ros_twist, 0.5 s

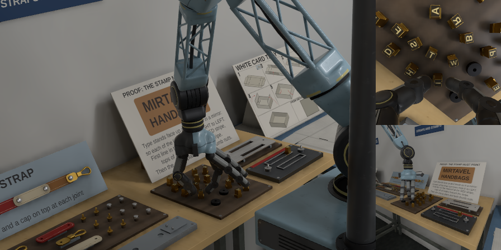R 567 24 34, -4 -4 -100, -67 -74 5, 21, tips 0 -23 176, 30 124 157, 0 21 178, -30 124 157. Base. Camera -606 1072 809, 71 -61 -35, -67 -74 -6

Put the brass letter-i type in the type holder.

twist: {linear: {x: 0.001, y: 0.000, z: -0.008}, angular: {x: 0.00, y: 0.00, z: 0.00}}
gripper: {position: 0.013}
thumb: {thumb_x: 0.000, thumb_y: 0.007, thumb_z: 0.000}
index: {index_x: 0.000, index_y: 0.000, index_z: 0.000}
middle: {middle_x: 0.000, middle_y: -0.009, middle_z: 0.000}
ring: {ring_x: 0.000, ring_y: 0.000, ring_z: 0.000}
cmd_vel: {linear: {x: 0.000, y: 0.000}, angular: {z: 0.000}}
